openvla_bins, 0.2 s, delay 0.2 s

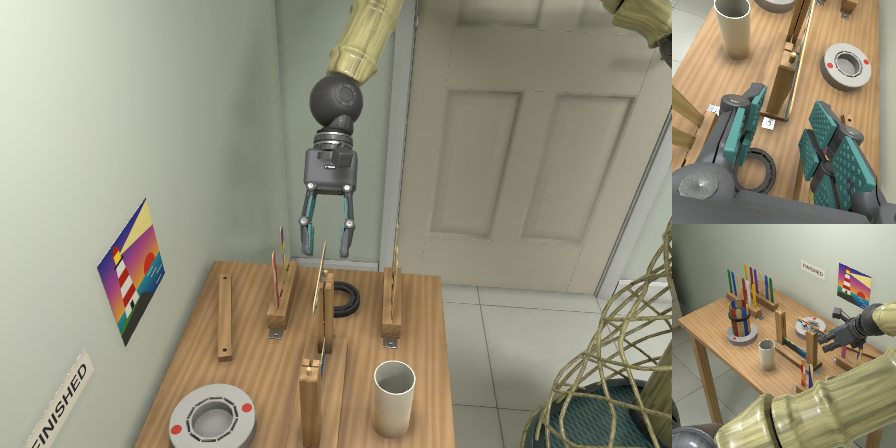R -15 32 824, -7 99 -11, -100 -6 7, 44. Base. Camera 691, 0 -80 -60

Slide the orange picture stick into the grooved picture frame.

128 133 116 153 129 127 100 128 128 128
